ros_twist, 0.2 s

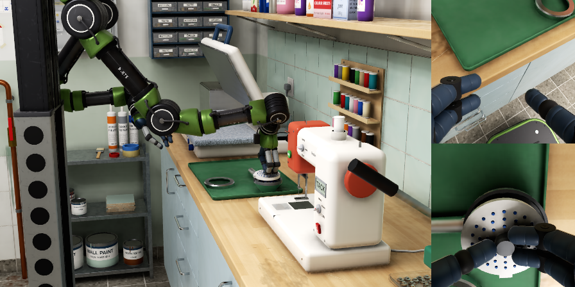R 634 -205 62, 0 0 -100, 21 -98 0, 11, tips 0 -14 129, 12 13 130, -12 15 131. L 295 92 99, 63 -32 -71, -46 -89 0, 44, tips 0 31 146, 12 -30 147, -12 -30 147. Base. Camera 347 -2096 621, 6 97 -23, 100 -7 -1

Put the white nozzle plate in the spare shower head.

right_twist: {linear: {x: -0.001, y: 0.002, z: -0.005}, angular: {x: -0.08, y: 0.10, z: 0.04}}
right_gripper: {position: 0.000}
right_thumb: {thumb_x: 0.000, thumb_y: 0.000, thumb_z: 0.000}
right_index: {index_x: 0.000, index_y: 0.000, index_z: 0.000}
right_middle: {middle_x: 0.000, middle_y: 0.000, middle_z: 0.000}
left_twist: {linear: {x: 0.000, y: 0.000, z: 0.000}, angular: {x: 0.00, y: 0.00, z: 0.00}}
left_gripper: {position: 0.044}
left_thumb: {thumb_x: 0.000, thumb_y: 0.000, thumb_z: 0.000}
left_index: {index_x: 0.000, index_y: 0.000, index_z: 0.000}
left_middle: {middle_x: 0.000, middle_y: 0.000, middle_z: 0.000}
cmd_vel: {linear: {x: 0.000, y: 0.000}, angular: {z: 0.00}}
